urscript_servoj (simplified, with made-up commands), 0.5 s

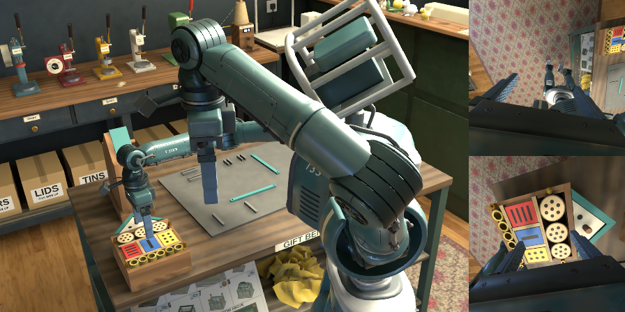R joints 65 41 -63 81 -104 95 11, 528 -250 109, -3 10 -99, 39 -92 -10, 90. L joints 163 41 -119 92 -38 112 -133, 327 228 535, 0 0 -100, 0 -100 0, 110. Torso joints 490. Base. Camera 319 911 935, -4 -88 -48, -100 8 -5
right: servoj([1.1356, 0.7224, -1.0981, 1.4064, -1.8186, 1.6548, 0.1951])
right: rq_move(45)
left: servoj([2.8375, 0.7143, -2.0830, 1.6011, -0.6586, 1.9561, -2.3205])
left: rq_move(0)
set_torso([0.490])
set_base([0.000, 0.000, 0.0000])

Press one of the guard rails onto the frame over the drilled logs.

right: servoj([1.1315, 0.7793, -1.0819, 1.4676, -1.7996, 1.6781, 0.2445])
right: rq_move(138)
left: servoj([2.8382, 0.7134, -2.0824, 1.6016, -0.6576, 1.9560, -2.3193])
set_base([0.000, 0.000, -0.0001])
